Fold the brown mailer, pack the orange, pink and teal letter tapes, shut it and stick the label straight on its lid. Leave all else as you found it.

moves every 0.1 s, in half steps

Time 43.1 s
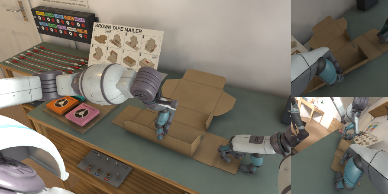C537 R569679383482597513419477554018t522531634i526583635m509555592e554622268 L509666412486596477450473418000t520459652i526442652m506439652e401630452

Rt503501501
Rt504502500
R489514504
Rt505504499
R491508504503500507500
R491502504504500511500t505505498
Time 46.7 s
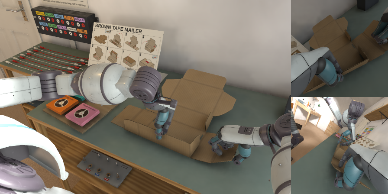C537 R559670388477596517421471555007t524533633i528568635m509555592e554620266 L508666412486596476450473418000t520459652i526442651m506439652e400630452

Rt500502499i500499499
Rt501508497i501495496m500500497
Rt501514495i502491493m500499496
Rt502517493i503488492m500500496
Rt501514494m500500496
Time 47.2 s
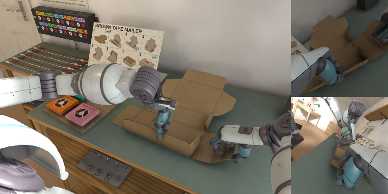C537 R559670388477596517421471554000t525540631i528565633m509554588e554620266 L508666412486596476450473418000t520459652i526442651m506439652e400630452

Rt501515494i503485492m500500496
R504502499498500500500m500500496
Rt501515495i503484492m500500496
Rt502514494m500500496
R506504499i503484490m500500496
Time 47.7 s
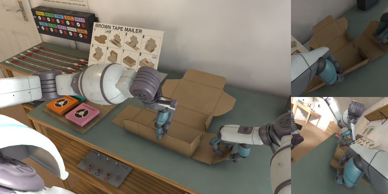C537 R559670388476596517421471554000t525542632i528565635m509555582e554620267 L508666412486596476450473418000t520459652i526442651m506439652e400630452

hold
Rm500501498
R504500501
R497484504493500493500
R490468508488500486500
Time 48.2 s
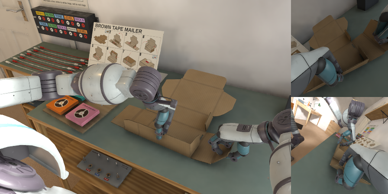C537 R558668388479597514420475555000t525542632i528564635m509556579e554619267 L509666412486596476450473418000t520459652i526442651m506439652e400630452

R483456515487502481500
R478452518485502479500t502516493i504482488m500500499
R469452525484500477500
R460454531484500477500
R453458536484500475500
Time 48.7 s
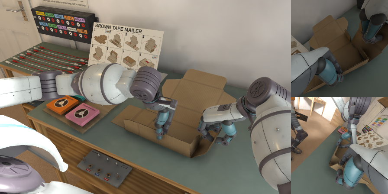C537 R550657394499600501418499557000t525542633i528562635m509556579e557614273 L509666412486596476450473418000t520459652i526442651m506439652e400630452

R450466538484500475500
R450476538485500479500e509494561
R455484535487500483500
R462490530490502486500
R469494525492502488500t502518491
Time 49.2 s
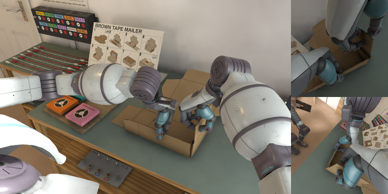C537 R539652402517598489420520556000t525541634i528560634m509557579e559614287 L509666412486596476450473418000t520459652i526442651m506439652e400630452

R480496519495500493500
R490496510
hold
hold
Rt501516492i502491493
Rt501515493i502492496m500499500
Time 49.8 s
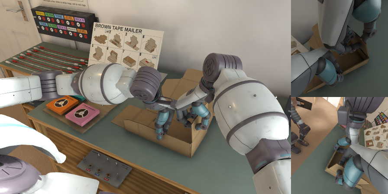C537 R537652403519597487420523555000t525540635i529559633m509557579e559615291 L509666412486596476450473418000t520459652i526442651m506439652e400630452

R499498504500502500500t501504505i498508512m500499501
Rt498482518i494539523m500498504
Rt496458518i492560519m500498509
R502506500500500502500t496452509i496552506m500499511
Rt495471500i499529497m500500509
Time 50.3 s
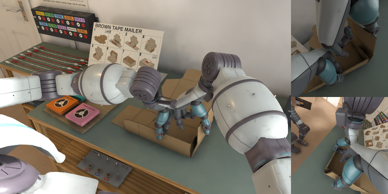C537 R536651404519597487420523556062t521502655i521615656m509554588e559615292 L509666412486596476450473418000t520459652i526442651m506439652e400630452

Rt500483497i500514497
Ri500508498
Rt502496499
R520494500502512502500t501504502i500491502
R560478495504534509500t500501500i500489502
